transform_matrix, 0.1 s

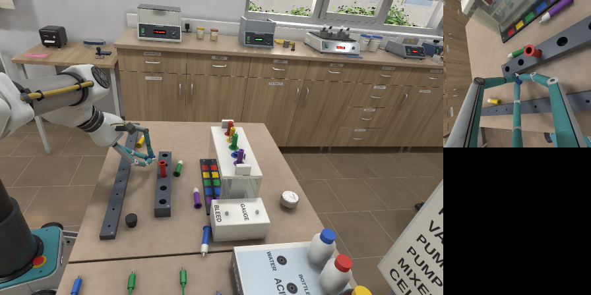R 487 -138 60, 58 25 -77, -72 -28 -64, 10, tips 0 -9 199, 11 5 199, -11 6 199. Base. Camera 409 -776 526, 37 75 -55, 92 -38 10
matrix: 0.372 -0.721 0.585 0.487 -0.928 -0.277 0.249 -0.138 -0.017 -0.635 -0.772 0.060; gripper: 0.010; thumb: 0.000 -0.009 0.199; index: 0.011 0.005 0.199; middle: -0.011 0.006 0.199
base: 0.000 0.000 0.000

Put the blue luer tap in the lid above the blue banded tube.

matrix: 0.507 -0.624 0.595 0.489 -0.839 -0.516 0.174 -0.139 0.198 -0.588 -0.784 0.106; gripper: 0.000; thumb: 0.000 -0.008 0.198; index: 0.002 0.003 0.196; middle: -0.003 0.004 0.196
